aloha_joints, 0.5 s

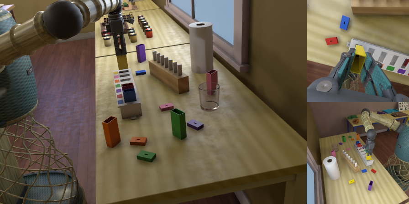R joints 111 25 83 110 108 85 -106, 624 61 168, 1 0 -100, 15 -99 0, 24. Torso joints 555. Camera 801 -1383 604, -3 89 -45, 99 -2 -11
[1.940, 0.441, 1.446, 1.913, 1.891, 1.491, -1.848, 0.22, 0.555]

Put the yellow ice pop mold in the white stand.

[1.923, 0.441, 1.429, 1.927, 1.868, 1.470, -1.839, 0.17, 0.555]
